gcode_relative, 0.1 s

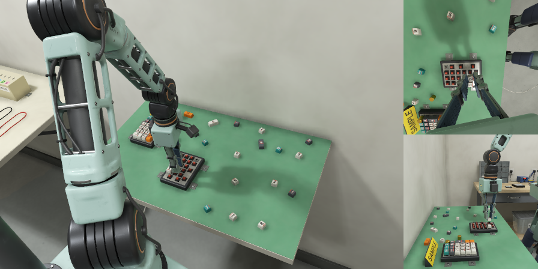R 388 176 74, 1 0 -100, -94 -35 -1, 16. Base. Camera -105 -338 847, 57 46 -69, 55 -83 -10

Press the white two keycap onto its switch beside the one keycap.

G91 G1 X0.1 Y3.3 Z-1.4 A0.1 B-0.1 C-3.8 S13.5
